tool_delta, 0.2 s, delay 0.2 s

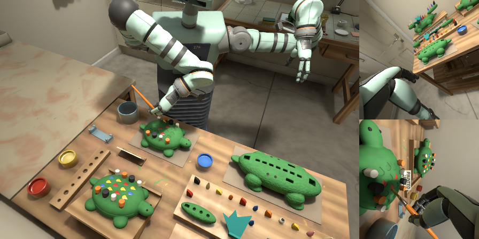R -83 498 497, -68 65 34, -44 1 -90, 8, tips 13 27 105, 20 47 105, 5 48 105. L 426 425 626, 0 100 0, -7 0 100, 81, tips 13 10 103, 18 -89 104, 3 -90 105. Base. Camera 632, 1 74 67, 100 -2 0

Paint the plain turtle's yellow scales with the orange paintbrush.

R454494548514499501492t501504499i500498500m500499499 L500500500 B500500500
